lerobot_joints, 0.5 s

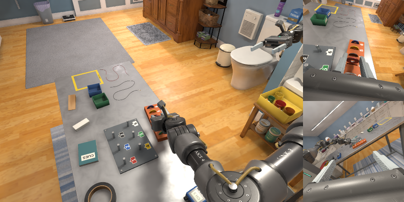R joints 47 42 -16 134 -61 10 -68, 436 -103 1115, 18 96 -20, 90 -24 -36, 110. L joints 69 90 -88 117 -15 -11 -96, 532 475 933, 80 -26 -54, -33 -94 -4, 35. Torso joints 681. Camera 88 852 1566, 58 -45 -68, -61 -79 0
{"right_j1.pos": 47.0, "right_j2.pos": 42.3, "right_j3.pos": -16.2, "right_j4.pos": 134.4, "right_j5.pos": -60.9, "right_j6.pos": 9.6, "right_j7.pos": -68.2, "right_grip.pos": 100, "left_j1.pos": 69.0, "left_j2.pos": 90.1, "left_j3.pos": -87.7, "left_j4.pos": 116.9, "left_j5.pos": -14.8, "left_j6.pos": -11.1, "left_j7.pos": -95.5, "left_grip.pos": 32, "t1.pos": 680.7}

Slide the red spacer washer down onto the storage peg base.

{"right_j1.pos": 47.1, "right_j2.pos": 42.3, "right_j3.pos": -16.2, "right_j4.pos": 134.3, "right_j5.pos": -61.0, "right_j6.pos": 9.5, "right_j7.pos": -68.3, "right_grip.pos": 100, "left_j1.pos": 77.2, "left_j2.pos": 86.4, "left_j3.pos": -76.3, "left_j4.pos": 122.8, "left_j5.pos": -56.7, "left_j6.pos": -33.8, "left_j7.pos": -106.5, "left_grip.pos": 27, "t1.pos": 680.7}
